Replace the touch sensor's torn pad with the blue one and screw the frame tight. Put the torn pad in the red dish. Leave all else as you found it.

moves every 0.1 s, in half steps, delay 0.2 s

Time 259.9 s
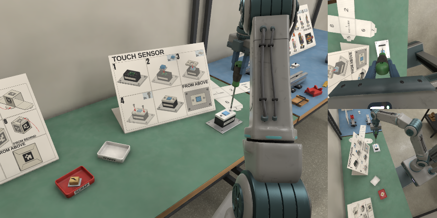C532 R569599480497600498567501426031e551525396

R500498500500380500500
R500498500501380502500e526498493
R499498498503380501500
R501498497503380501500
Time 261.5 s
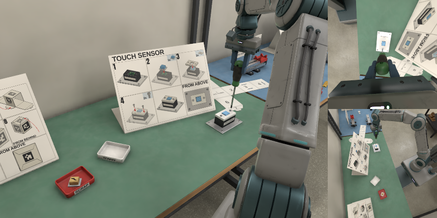C532 R569598479503600502417501555031e569524391

R500498500500470500500
hold
R499500498
hold
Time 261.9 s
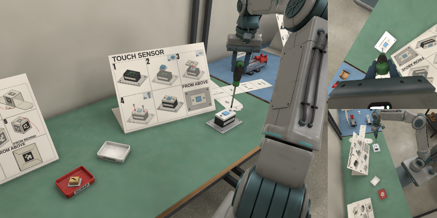C532 R569598479501600503401501513031e573525390

hold
hold
R502504503500506500500
R501508506500514500500
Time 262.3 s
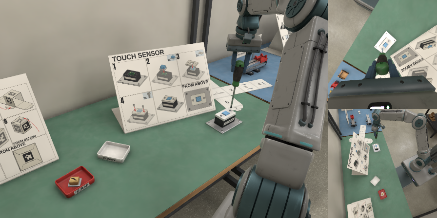C532 R569598479501600503401500512031e573525390

R501510506500516500500
R500508504500512500500
R499510503
R499512503500504500500
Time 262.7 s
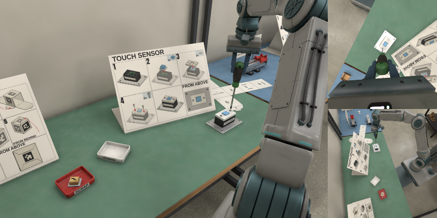C532 R569599480501600503402500521031e573526391

R500514500
R502510499500504500500
R500508500500526500500
R500508500500554500500
